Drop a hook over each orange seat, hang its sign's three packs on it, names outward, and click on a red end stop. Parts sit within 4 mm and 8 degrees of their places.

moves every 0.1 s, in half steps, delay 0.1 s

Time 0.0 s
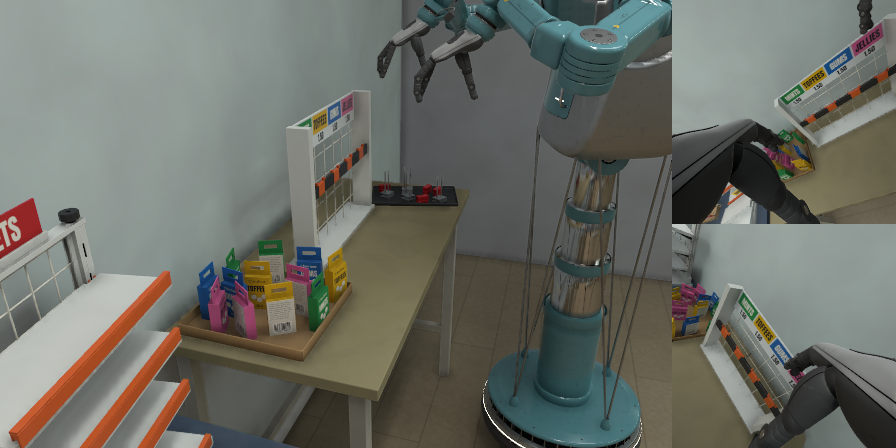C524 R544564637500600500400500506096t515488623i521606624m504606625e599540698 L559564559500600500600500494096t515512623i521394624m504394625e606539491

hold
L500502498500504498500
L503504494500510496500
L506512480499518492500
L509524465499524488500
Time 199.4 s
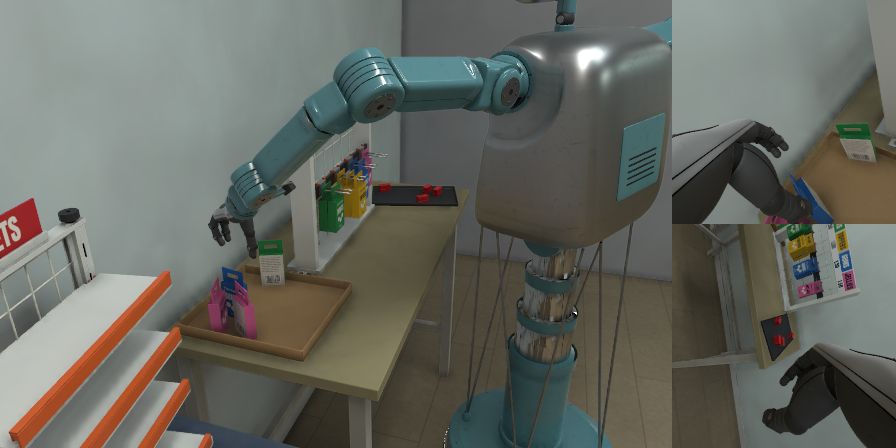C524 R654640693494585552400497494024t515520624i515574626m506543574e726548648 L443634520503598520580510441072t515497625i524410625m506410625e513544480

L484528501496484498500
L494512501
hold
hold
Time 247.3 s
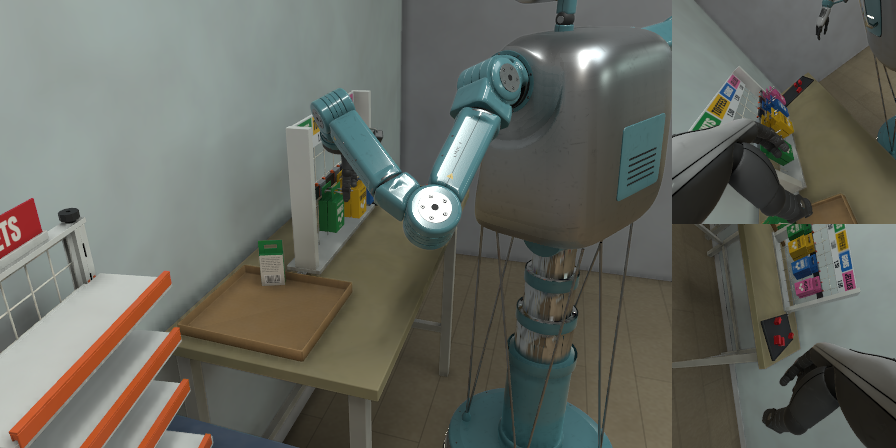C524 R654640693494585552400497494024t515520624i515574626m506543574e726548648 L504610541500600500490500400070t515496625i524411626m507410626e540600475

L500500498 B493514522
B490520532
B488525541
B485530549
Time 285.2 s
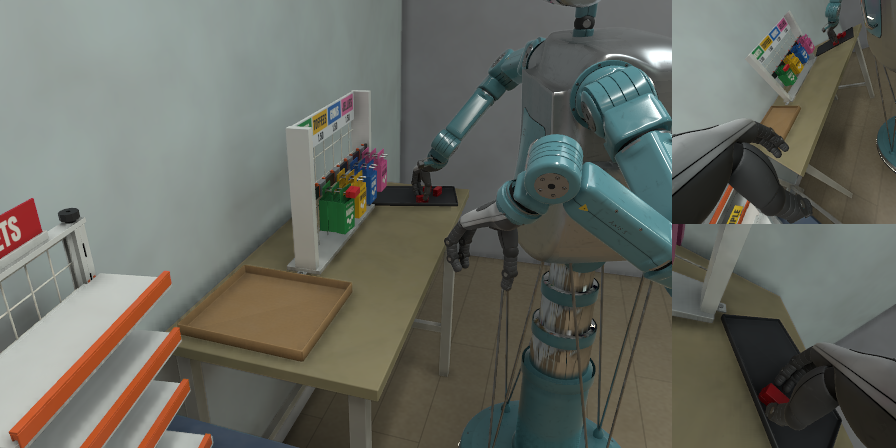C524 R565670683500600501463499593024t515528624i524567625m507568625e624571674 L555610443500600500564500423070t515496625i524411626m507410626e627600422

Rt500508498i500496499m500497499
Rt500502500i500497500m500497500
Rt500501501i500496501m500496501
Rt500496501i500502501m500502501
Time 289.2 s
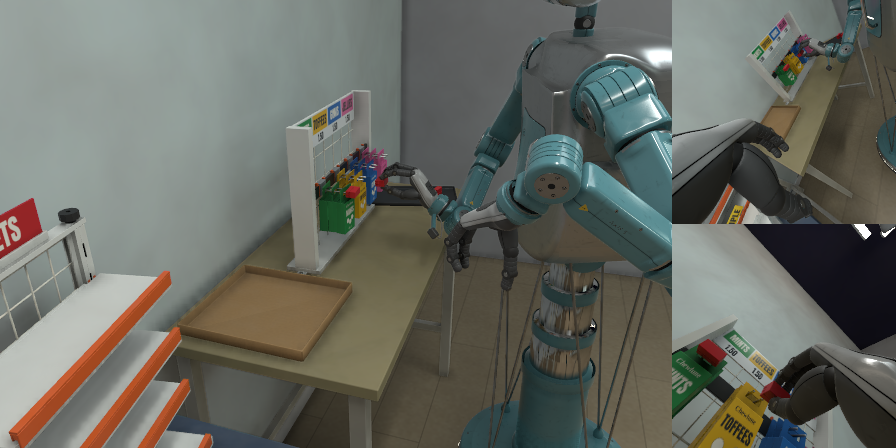C524 R528628601407502537499400502012t515535624i524561625m507562625e607618637 L555610443500600500564500423070t515496625i524411626m507410626e627600422

R490498501
hold
hold
R494500503498504504500
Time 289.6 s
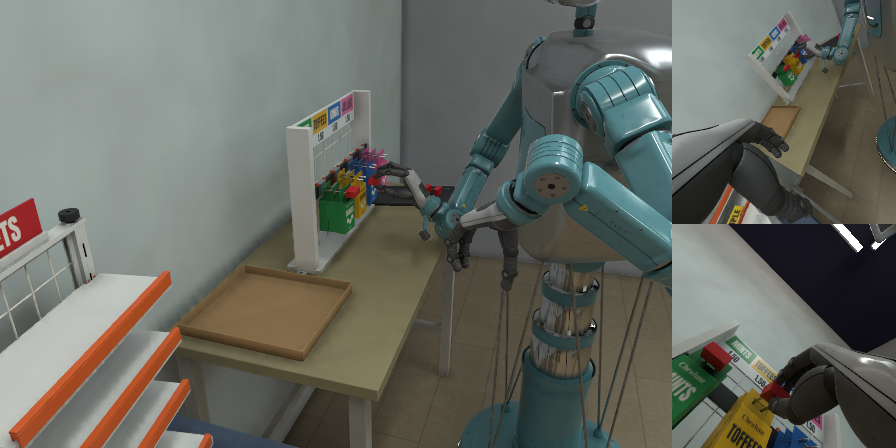C524 R524627601406497535502400499012t515535624i524561625m507562625e605618636 L555610443500600500564500423070t515496625i524411626m507410626e627600422

R486502505497506506500i499494499
R484500505499504506500
R486500505500502504500
R490500505
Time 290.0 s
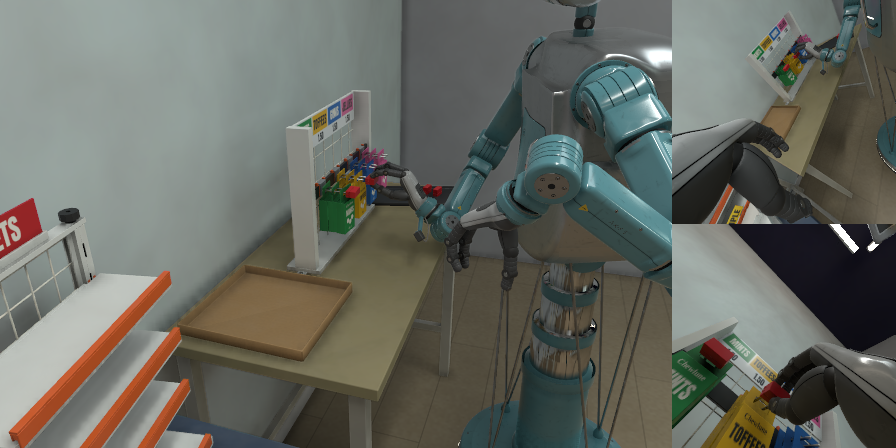C524 R522627601407495537506400500012t516535624i524562625m507562625e603618634 L555610443500600500564500423070t515496625i524411626m507410626e627600422

R492500505
R490500503
R490500503
R492500503t502514495
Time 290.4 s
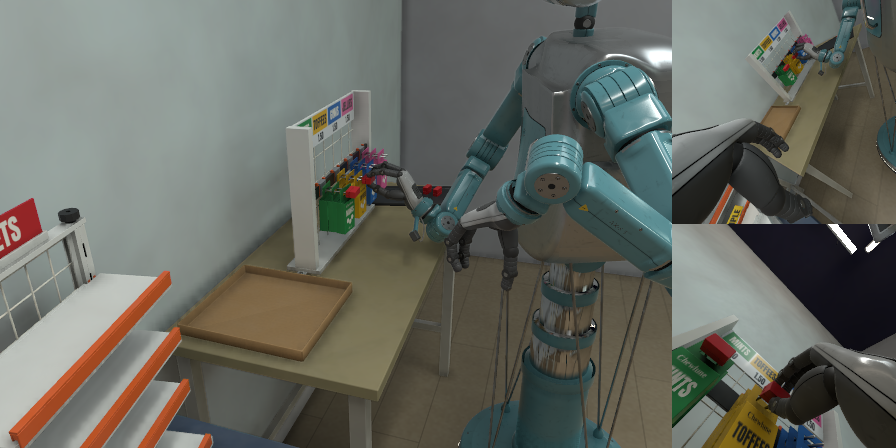C524 R520627602408494538507400500012t516535624i524562625m507562625e602618633 L555610443500600500564500423070t515496625i524411626m507410626e627600422

hold
hold
hold
R494500501t502523490i498488496m499488495
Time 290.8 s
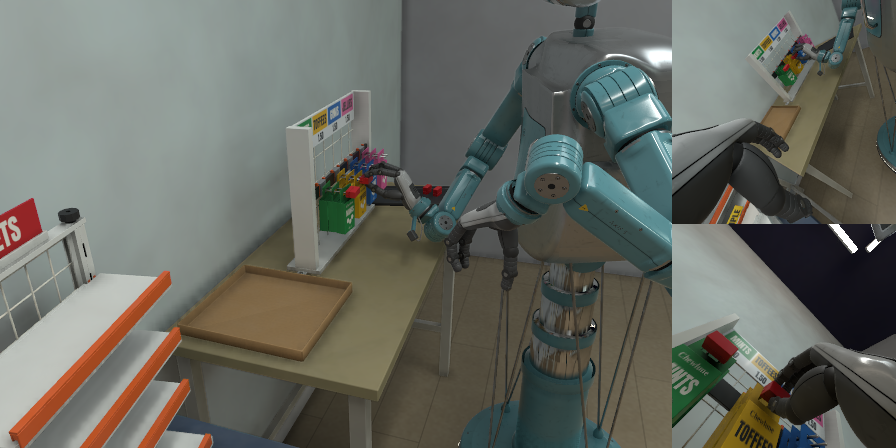C524 R519627603408494538506400500012t516535624i524562625m507562625e601618633 L555610443500600500564500423070t515496625i524411626m507410626e627600422

R488500505t504535481i497481492m498482491
R483500507t505537480m498481491
R477500508i497480492
R473500512
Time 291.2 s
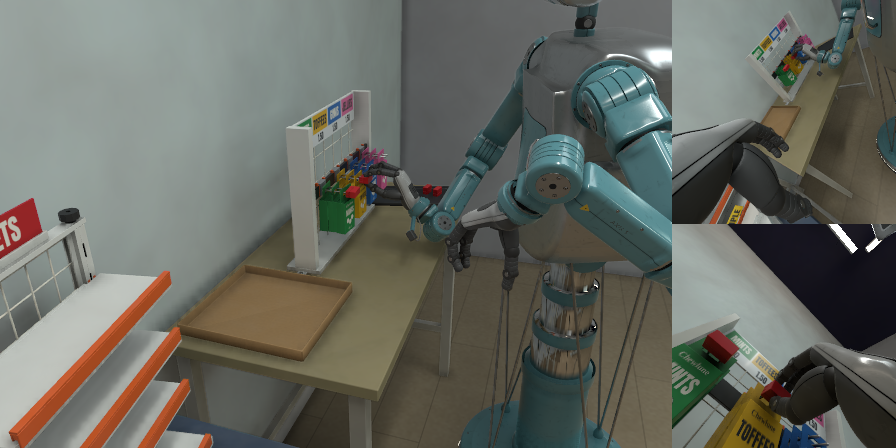C524 R518627603407494537507400500010t515537623i524562625m505562624e601618633 L556609443500600500564500423070t515496625i524411626m507410626e627600422

R469500515
hold
hold
hold
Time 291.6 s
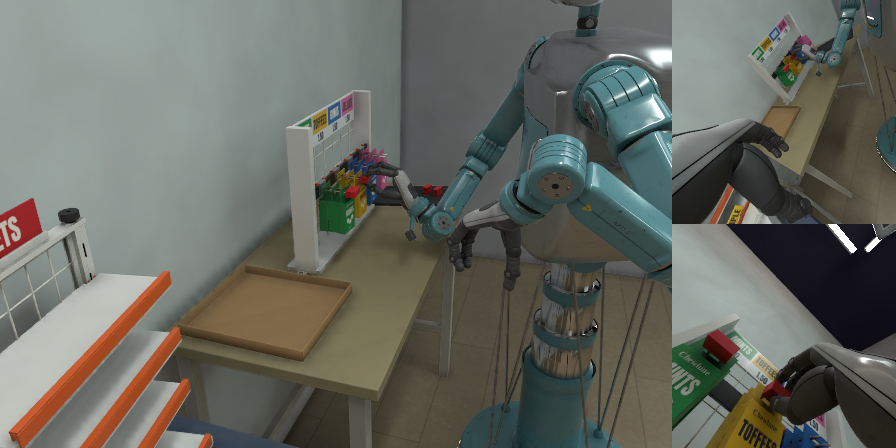C524 R518627603407493537507400500010t515537623i524562625m504562624e601618632 L556609443499600500564501423070t515496625i524411626m507410626e627600422

R479502510
R487502507
R494502505
R500502502
R502500500
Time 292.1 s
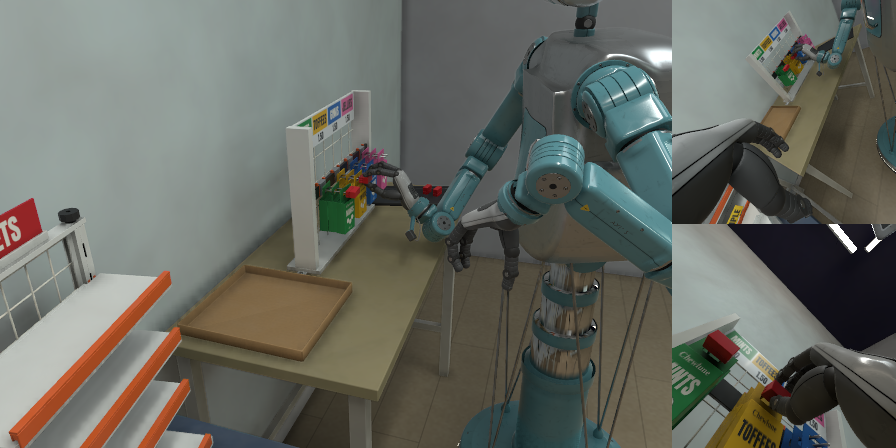C524 R518627603407494537507400500010t515537623i524562625m504562624e601618633 L556610443500600500564500423070t515496625i524411626m507410626e627600422

R504500498
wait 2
Rt503529486i497485494m501486493
Rt501510496i499495498m501495498
Rt500499500i500501500m499500500
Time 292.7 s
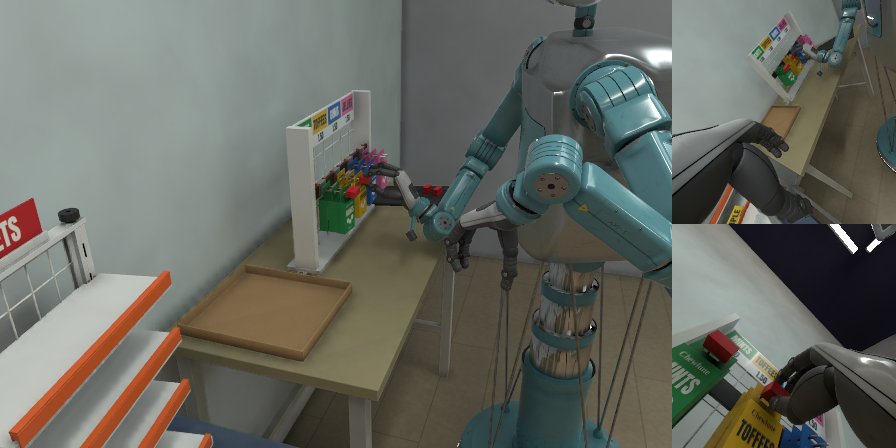C524 R518627603408494538506400500010t516536623i524562625m504562625e601618633 L555610443500600500564500423070t515496625i524411626m507410626e627600422

Rt500499500i500501500m499501500
Rt500499500i500502500m499502500
Rt500499500i500502500m500502500
Rt500494500i500506500m500506500
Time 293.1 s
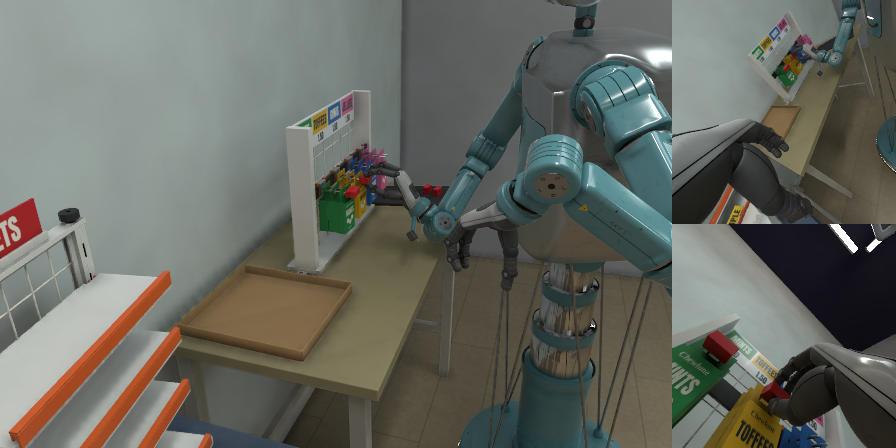C524 R519627603408494538506400500015t516533624i524564625m504564625e602618633 L555610443500600500564500423070t515496625i524411626m507410626e627600422

Rt500490500i500506500m501507500
Rt500492500i500504500m502505500
Rm502501500
Rt500499501
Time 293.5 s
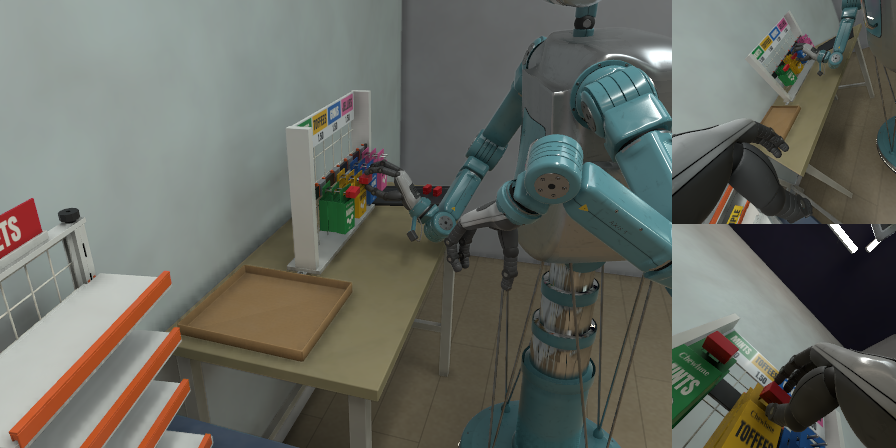C524 R519627603408494538506400500029t515525624i524569625m505570625e602618633 L555610443500600500564500423070t515496625i524411626m507410626e627600422

hold
hold
R521500494
R541500488
R563506491497498492500
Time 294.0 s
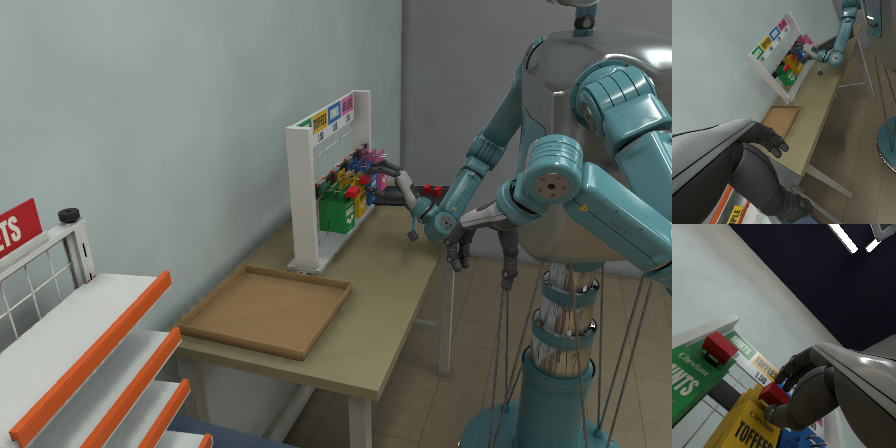C524 R520627602408494538506400500030t515524625i524570625m506570625e602618633 L555610443500600500564500423070t515496625i524411626m507410626e627600422

R572510506493494483500e545490542
R567518538490494475500e551474565
R552524569491496469500e552458577
R543524588491498465500
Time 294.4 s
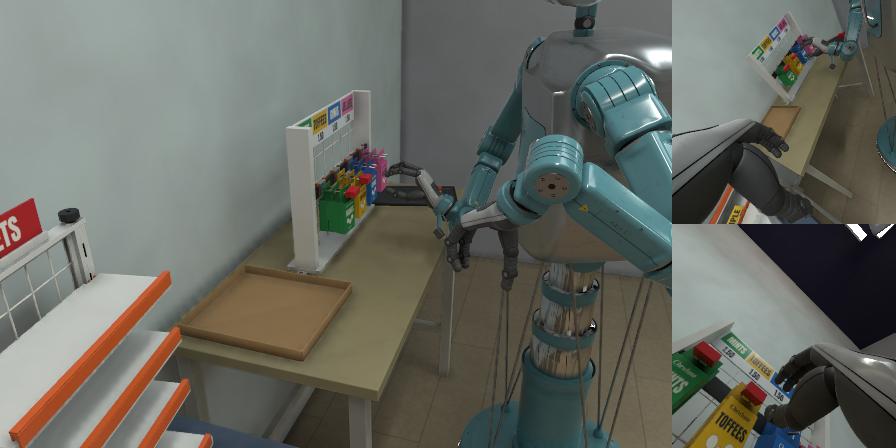C524 R534630604407506535495400504030t515524625i524570625m506570625e612616641 L555610443500600500564500423070t515496625i524411626m507410626e627600422

R536520595493500463500
R534516597493502463500
R532512599493504463500
R531510601491504465500
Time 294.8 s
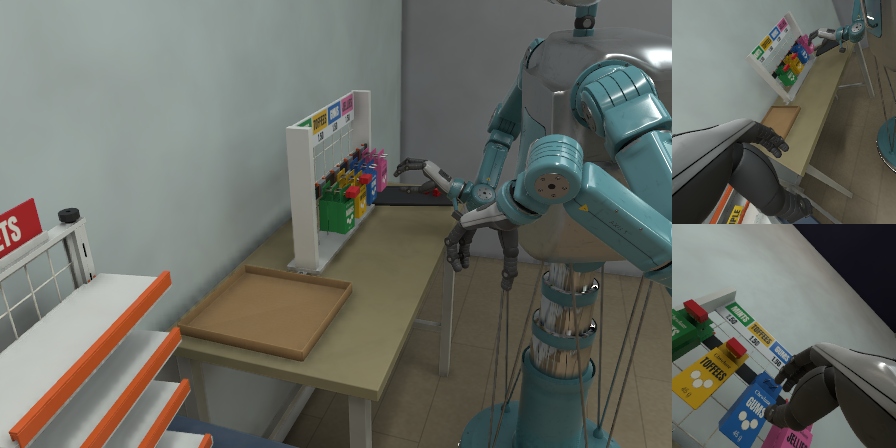C524 R542635624412533533469406510030t515524625i524570625m506570625e622603658 L555610443500600500564500423070t515496625i524411626m507410626e627600422

R531508601491506465500
R532506599491506465500
R532504597489508465500
R534504597489508465500
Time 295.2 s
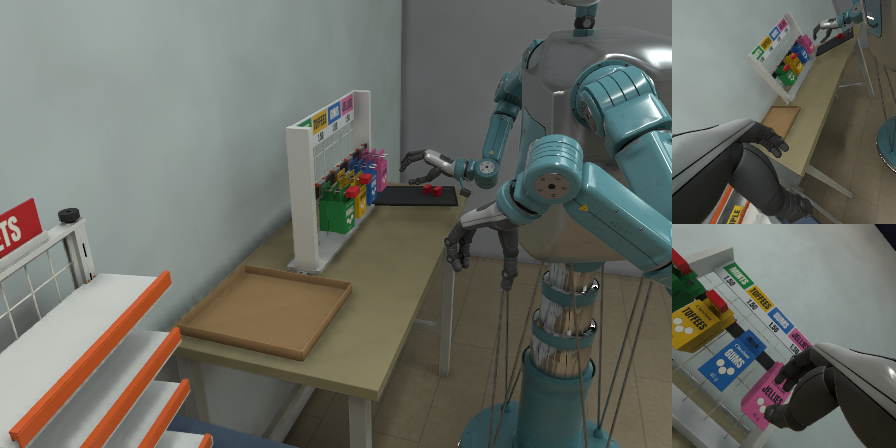C524 R550638645424557533446418517030t515524625i524570625m506570625e628582671 L555610443500600500564500423070t515496625i524411626m507410626e627600422

R532502599487508465500
R532504597487508465500
R532504595485510467500
R532506593485510467500
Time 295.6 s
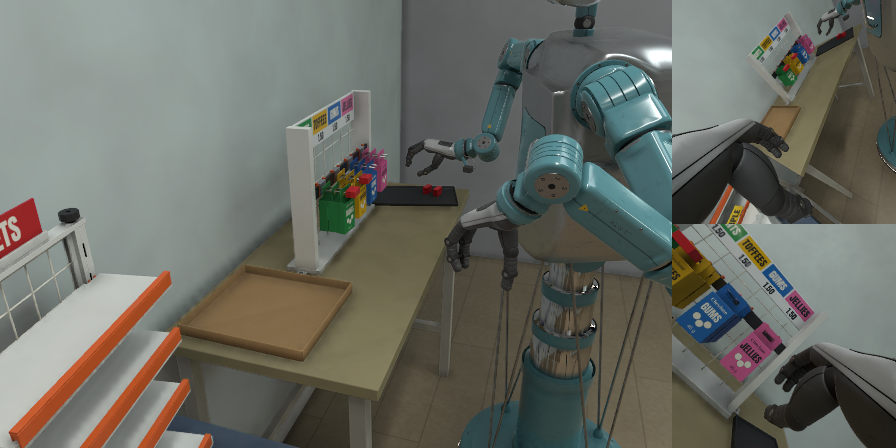C524 R557640666444577530428436528030t515524625i524570625m506570625e630560676 L555610443500600500564500423070t515496625i524411626m507410626e627600422

R532508593485510467500
R530512591483510468500e513446493
R529516587481510470500e508460495
R527522583481510470500
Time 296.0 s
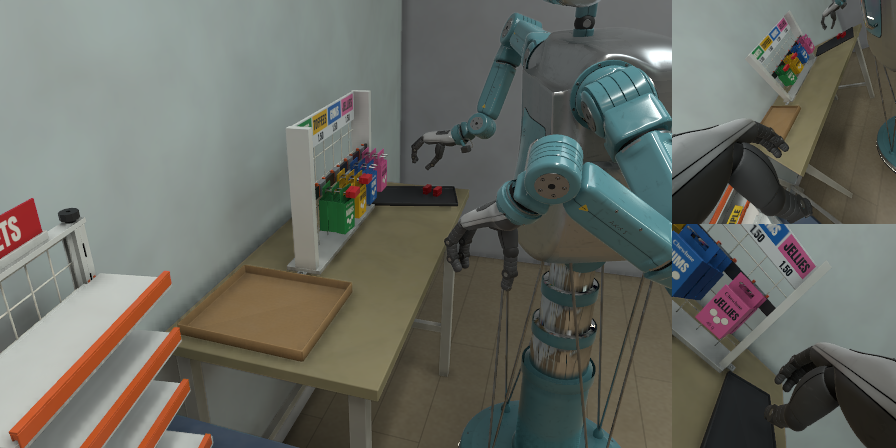C524 R565642685466591523418459539030t515524625i524570625m506570625e631544675 L555610443500600500564500423070t515496625i524411626m507410626e627601422

R525530578481510470500
R520546566479508470500
R516554552478506472500
R509552533482504478500
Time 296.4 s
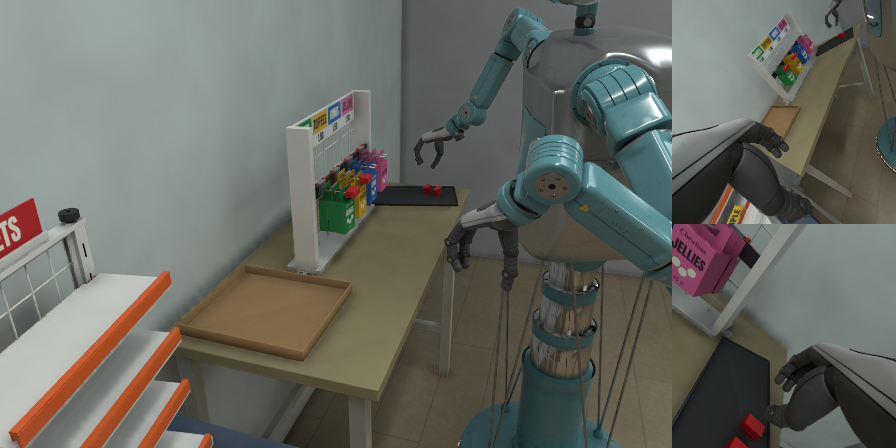C524 R571649701488599510415484550030t515524625i524570625m506570625e631543675 L555610443500600500564500423070t515496625i524411626m507410626e627600422

R503544516487500485500
R501526506
R502510502498500496500
hold
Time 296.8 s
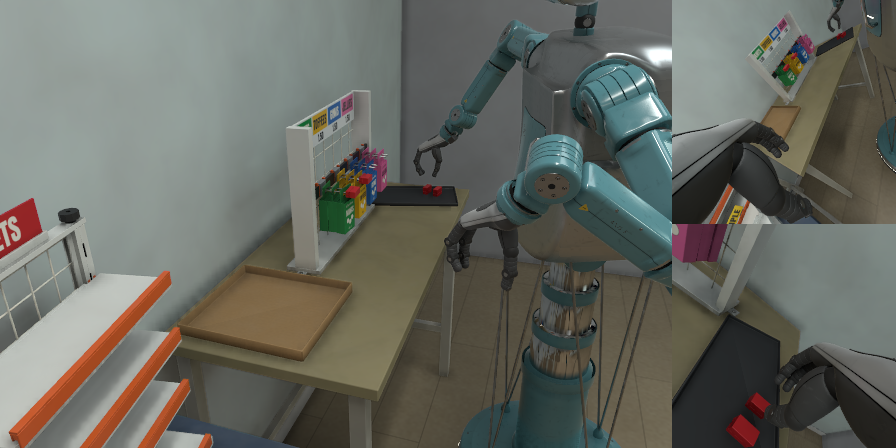C524 R572658706500600500414499551030t515524625i524570625m506570625e629551676 L555610443500600500564500423070t515496625i524411626m507410626e627600422

R500500498500500500500
hold
R500500500
hold
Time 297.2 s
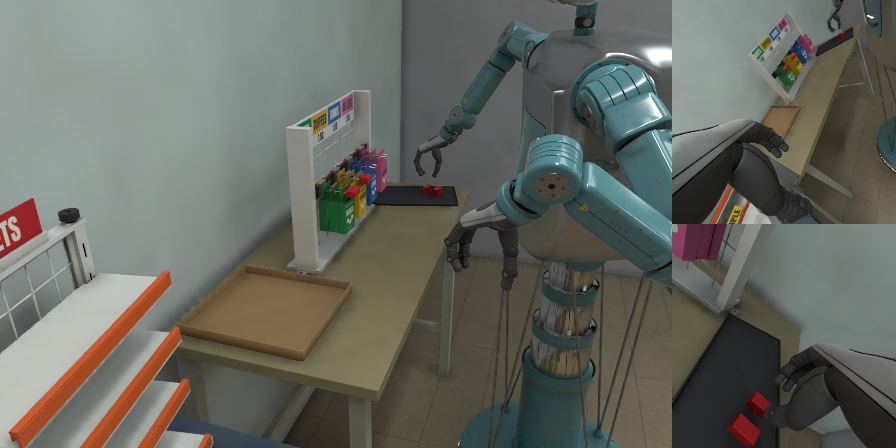C524 R573659706500600500414500552030t515524625i524570625m506570625e629551676 L555610443500600500564500423070t515496625i524411626m507410626e627600422

hold
R498516500
R498532502500498500500
R498544502
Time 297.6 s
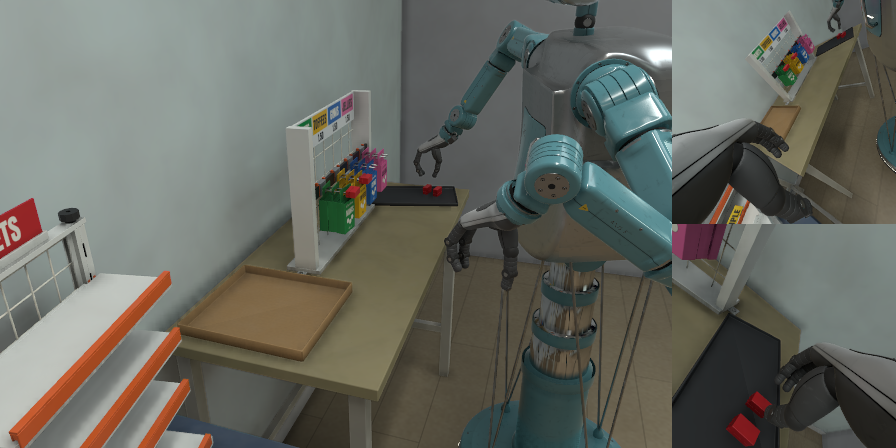C524 R572660706500600500414500552030t515524625i524570625m506570625e629552676 L555610443500600500564500423070t515496625i524411626m507410626e627600422

R498546502t500504500i500497500m500498500
R500542500i500495500m500496500
R500532500t500502499i499499500m501500500
R502518500t500506498i499498499m500498499
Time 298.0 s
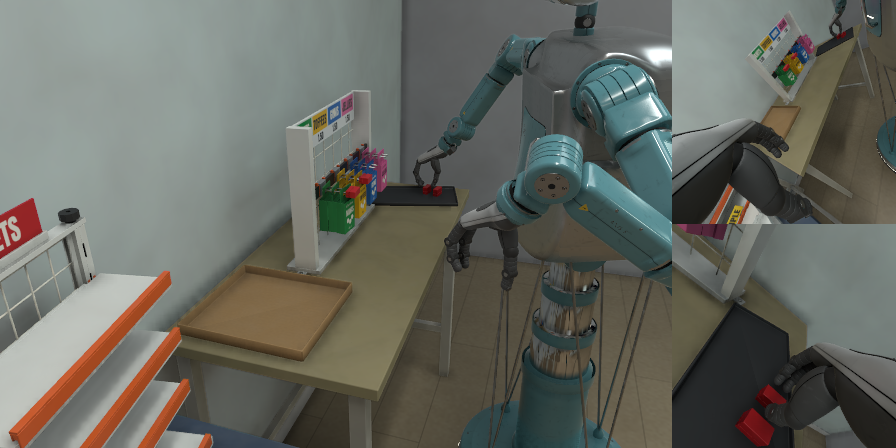C524 R572669706500600500414500551025t515527625i524567625m506568625e629561676 L555610443500600500564500423070t515496625i524411626m507410626e627600422

Rt500501500i500499500m500498500
R500500500t500503500i500498500m500498500
Rt500506498i500496499m500497499
Rt500502500i500497500m500497500
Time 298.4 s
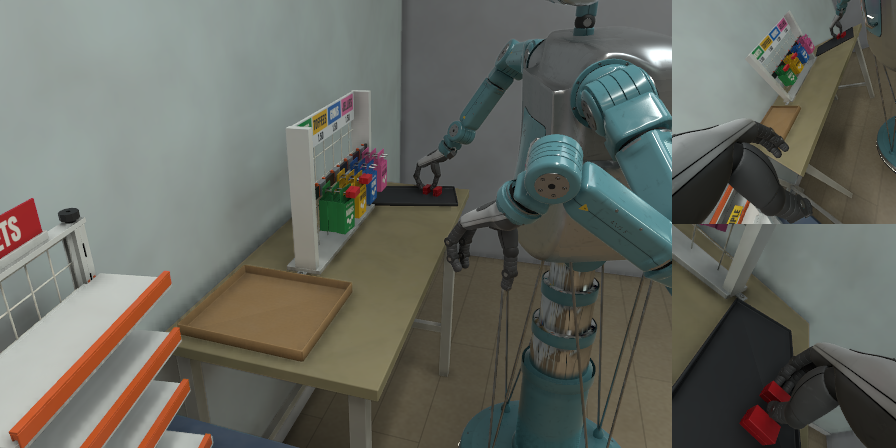C524 R572671706500600500414500551021t515530624i524565625m506566625e629564675 L555610443500600500564500423070t515496625i524411626m507410626e627600422

Rt500502501i500496501m500496501
Rt500495502i500502501
Ri500503500m500496500
Rt500503499i500497499m500499499
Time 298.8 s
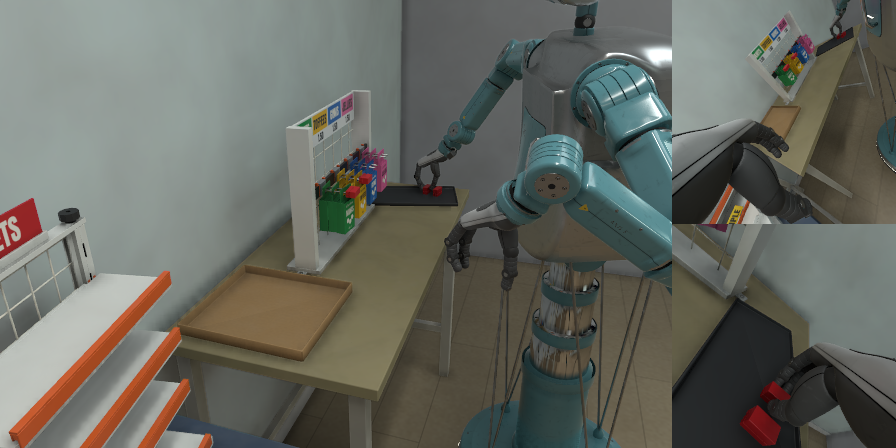C524 R572671706500600500414500551016t515531625i524562626m506562626e629564675 L555610443500600500564500423070t515496625i524411626m507410626e627600422

Rt500511497i499492498m500496498
Rt501517495i499489498m500495497
Rt501516495m500493497
hold
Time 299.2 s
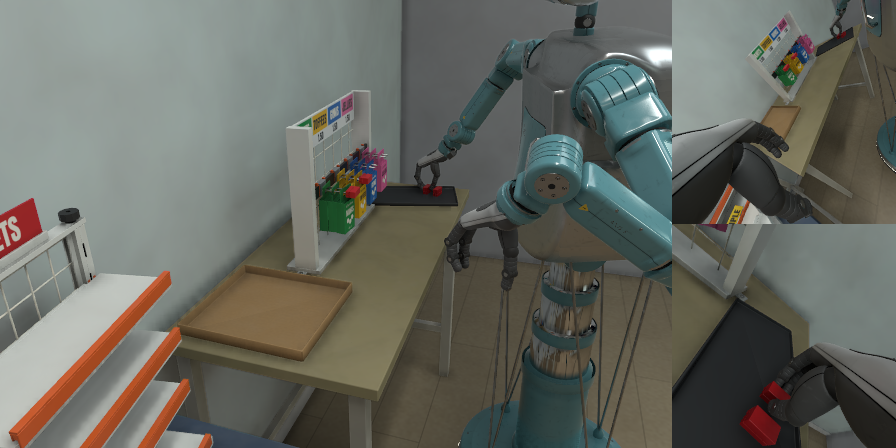C524 R572671706500600500414500551013t515533624i524560625m507561625e629564675 L555610443500600500564500423070t515496625i524411626m507410626e627600422

hold
R500480500
R500458498502500502500t502514495
R497434488507502509500
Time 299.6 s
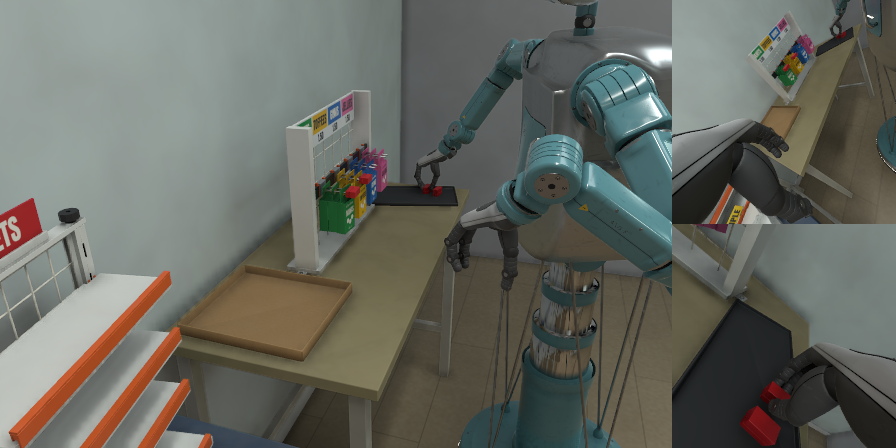C524 R572670706500600500414500551012t515533624i524560626m507561624e629562676 L555610443500600500564500423070t515496625i524411626m507410626e627600422

R492420473513502515500
R482424450516500523500
R474440431519500532500
R471454419519498534500
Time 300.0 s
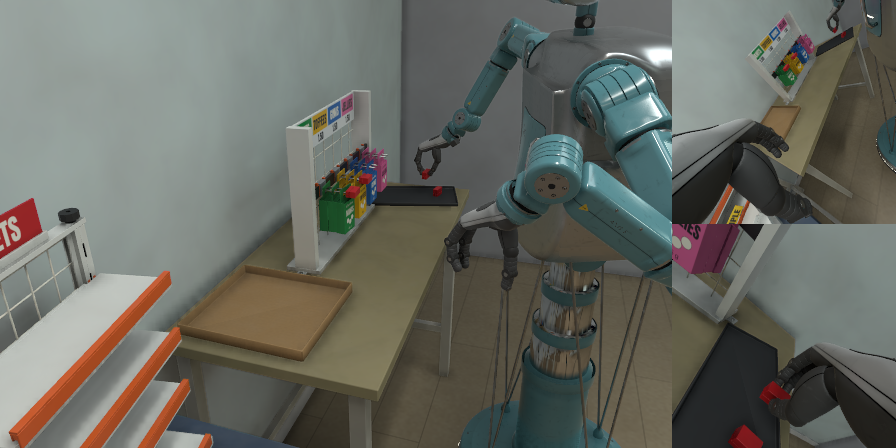C524 R570655701489599509415486551012t515533624i524560626m507561625e629547676 L555610443500600500564500423070t515496625i524411626m507410626e627600422

R471462415517496536500
R472468411517496536500
R472472411515496535500t503514496i498492497
R471474413517494536500
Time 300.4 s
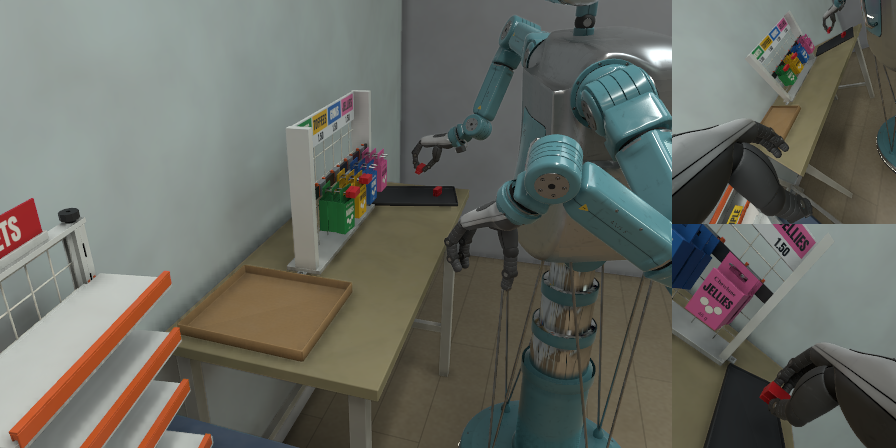C524 R563645683465591521421459546012t515533624i524560626m507561625e630548676 L555610443500600500564500423070t515496625i524411626m507410626e627600422

R473474413517492536500
R475476414517492536500
R475476416515492535500
R477478416515494535500
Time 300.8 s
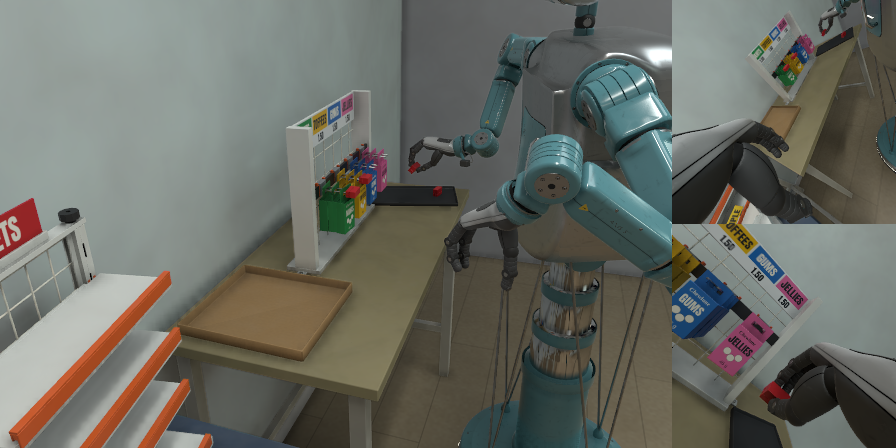C524 R557639665442576529433435536012t516533624i523560625m507560624e630561676 L555610443500600500564500423070t515496625i524411626m507410626e627600422

R477480418517494536500
R479480420517492536500
R477482422517492536500
R477484424517494536500
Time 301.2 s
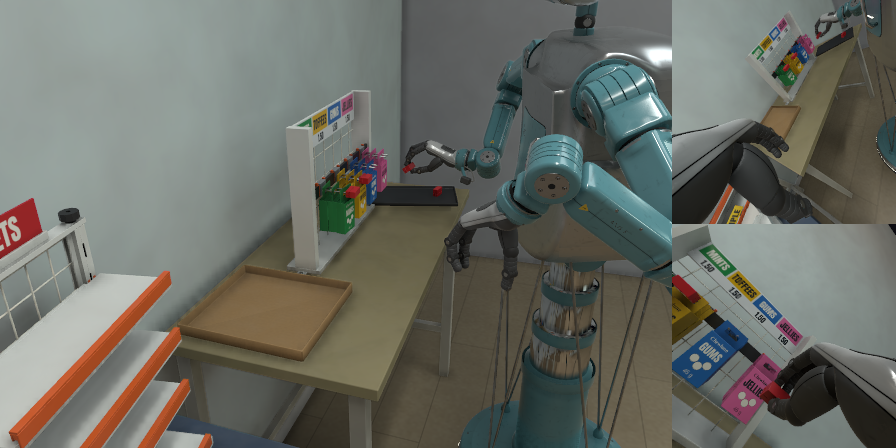C524 R551633648423554534451416524012t516533624i523560625m507560624e629580671 L555610443500600500564500423070t515496625i524411626m507410626e627600422

R474486427517494536500
R472488433517494536500
R469490441517496536500e470568455
R462494455515496535500e462558455
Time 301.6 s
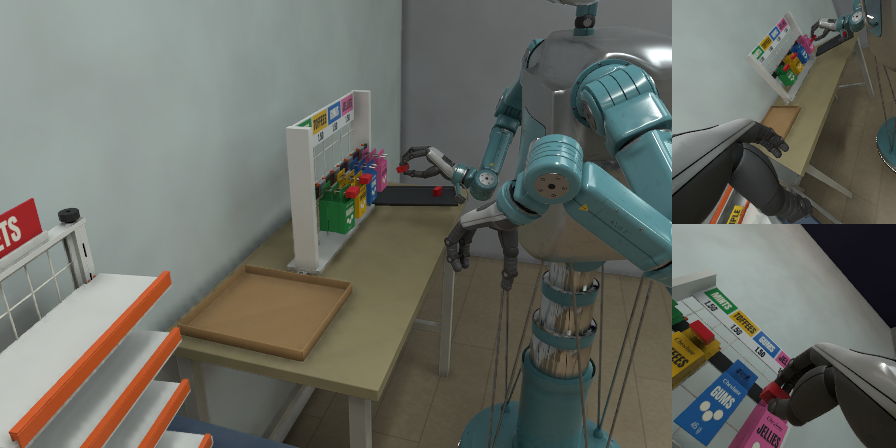C524 R545629633411528536474404511012t516533624i523560625m507560624e626597662 L555610443500600500564500423070t515496625i524411626m507410626e627600422

R457498466513496533500
R457500484510496527500
R464502497508498519500
R478500502
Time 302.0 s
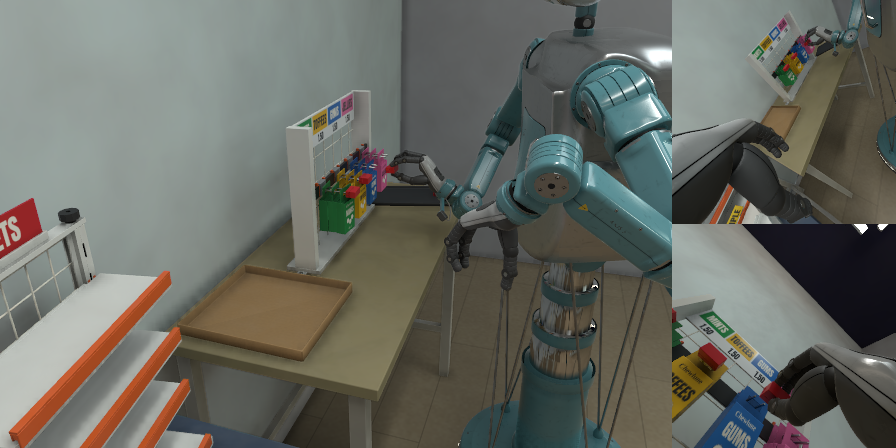C524 R537627625406502535498400501012t516533624i523560625m507560624e619608653 L555610443500600500564500423070t515496625i524411626m507410626e627600422

hold
R500500502500500500500
hold
hold
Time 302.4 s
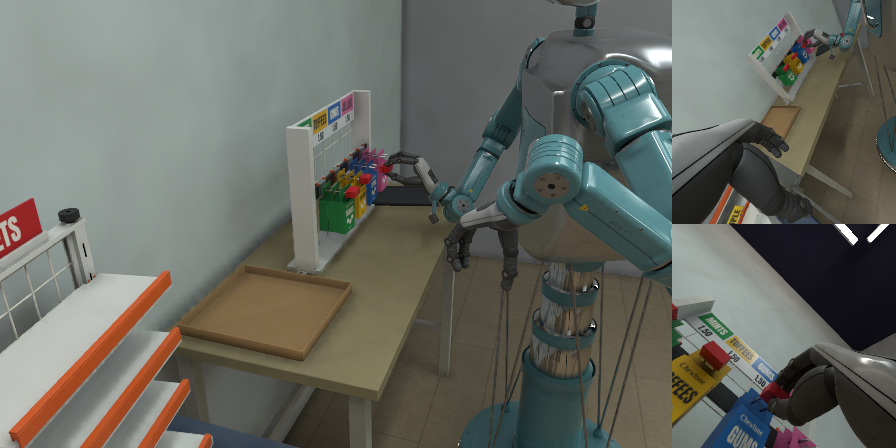C524 R534627625406498535502400499012t516533624i523560625m507560624e616609652 L555610443500600500564500423070t515496625i524411626m507410626e627600422

R494500501504496502500
R488500505507494507500
R485500507507494507500
R485500507504496504500
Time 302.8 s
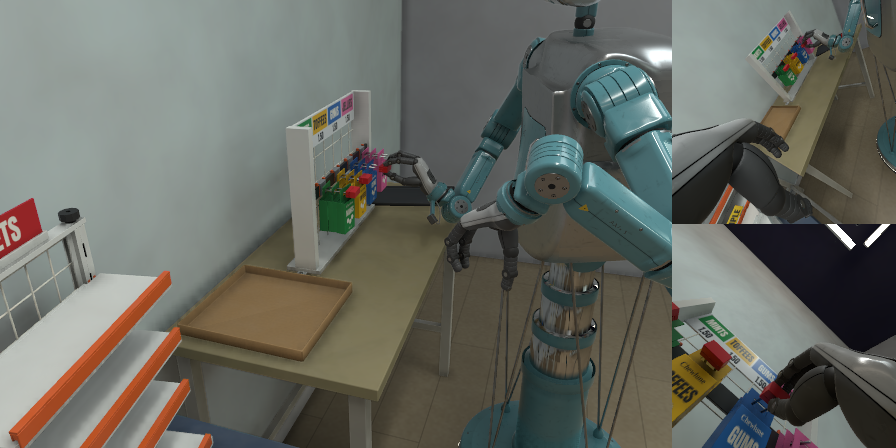C524 R532627626406495533504400496012t516533624i523560625m507560624e616609652 L555610443500600500564500423070t515496625i524411626m507410626e627600422

R488500505502498502500
R490500505
R490500505
R488500503
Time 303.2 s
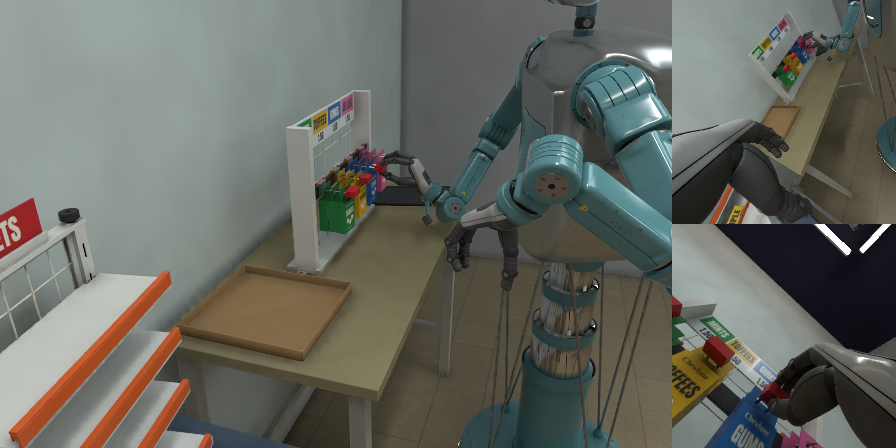C524 R530627627405492531507400494012t516533624i523560625m507560624e614609651 L555610443500600500564500423070t515496625i524411626m507410626e627600422

R492500501
hold
hold
R494500503t503518494i499490496m499493497
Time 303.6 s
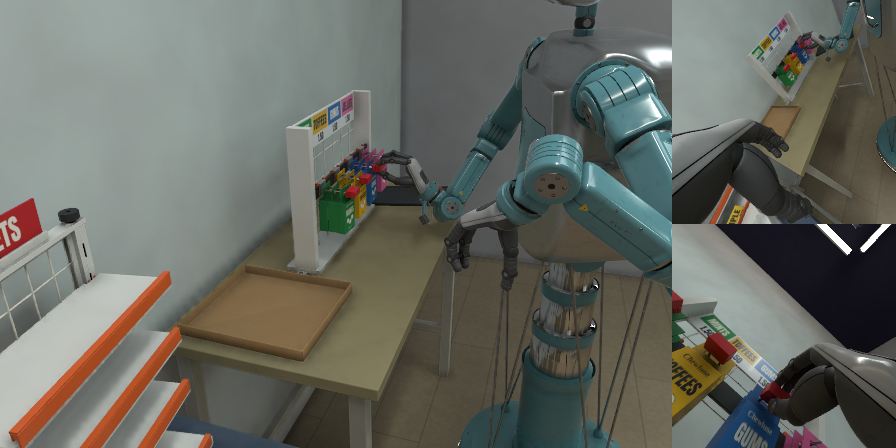C524 R528627628405492531507400494012t516533624i523560625m507560624e613609651 L555610443500600500564500423070t515496625i524411626m507410626e627600422

R487500507t505530487i498484494m498487494
R483500507t506538481i497480491m498483491
R479500508i496480491
R473500510t506537481i495479491m500483492
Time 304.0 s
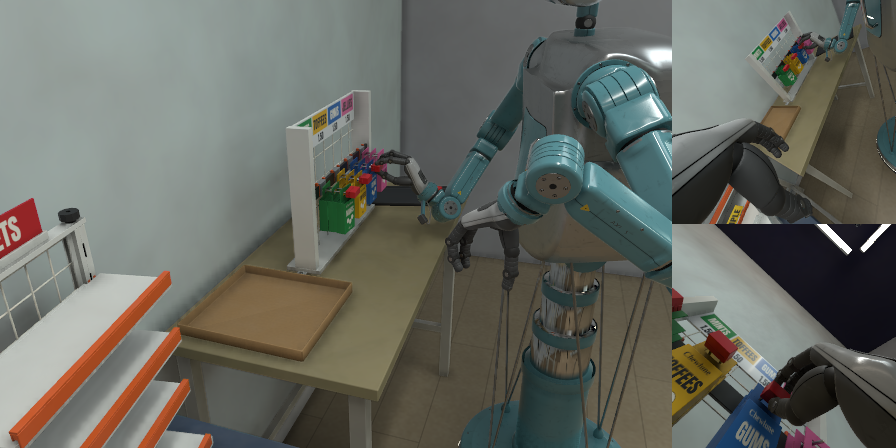C524 R527627628405492531507400494010t516534624i526560625m505560624e613609651 L556609443500600500564500423070t515496625i524411626m507410626e627600422

R469500513t505538480i495480492m501483492
hold
hold
hold
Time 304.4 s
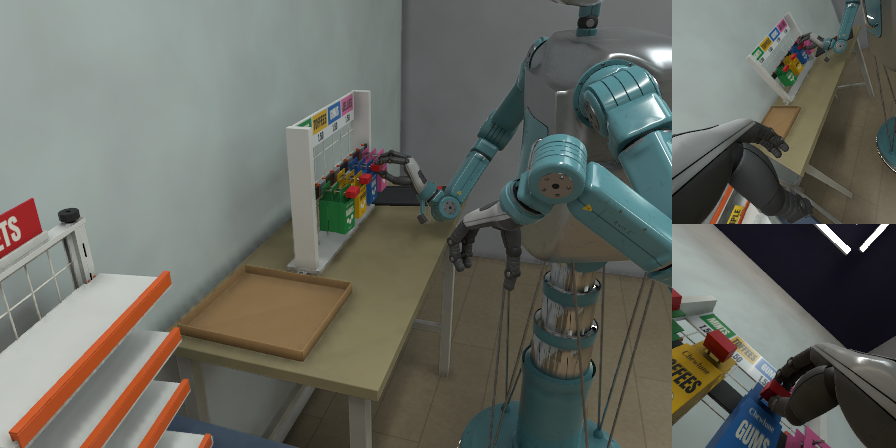C524 R527627628405491530507400494010t517535623i527560625m510560624e612609650 L556609443499600500564501423070t515496625i524411626m507410626e627600422

R469500509
R471500510
R477500506
R486502505
R492502501
R498502498
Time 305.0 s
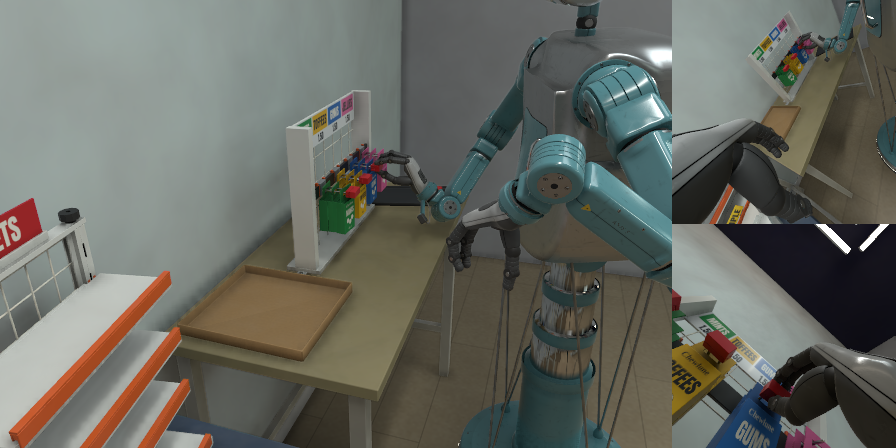C524 R527627628405492530507400494010t517535623i527560625m510560624e612609651 L556609443499600500564500423070t515496625i524411626m507410626e627600422

R500500498
R502500496
hold
hold
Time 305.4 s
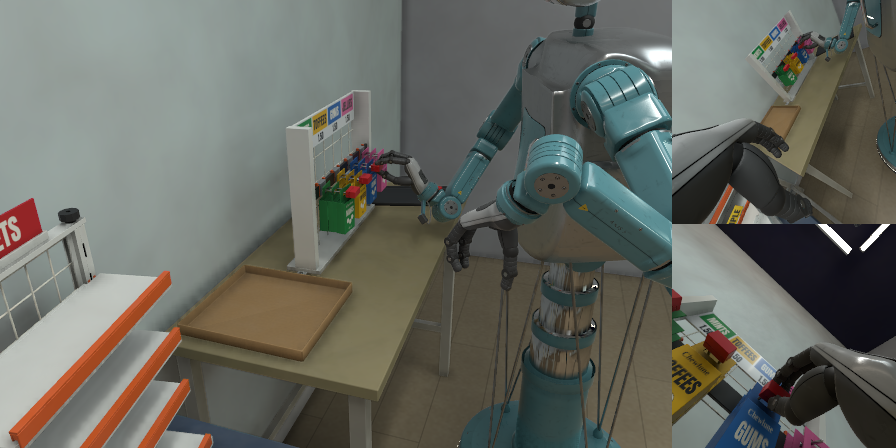C524 R527627628405492531507400494010t517535624i527560626m510560625e613609651 L555610443500600500564500423070t515496625i524411626m507410626e627600422

Rt501520492i496490496m497491496
Rt500501500i500499500m500499500
Rt500499500i500501500m500501500
R502502498t500499500i501502500m501502500
Rt500499499m501502499
Rt500498499i500502499m501502499
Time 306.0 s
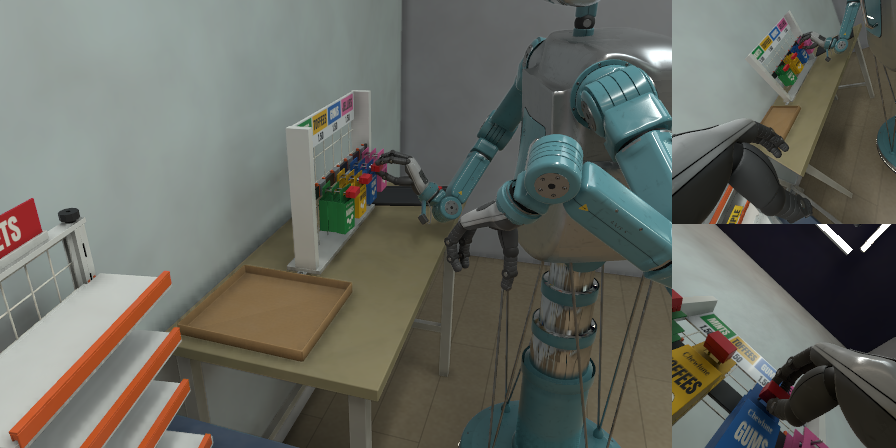C524 R528627628405492531506400494015t517532624i527562626m510562625e613609651 L555610443500600500564500423070t515496625i524411626m507410626e627600422

Rt499492500i499508500m499508500
Ri498508500m498507501
Ri497505500m497504501
Rt499498501m497501501
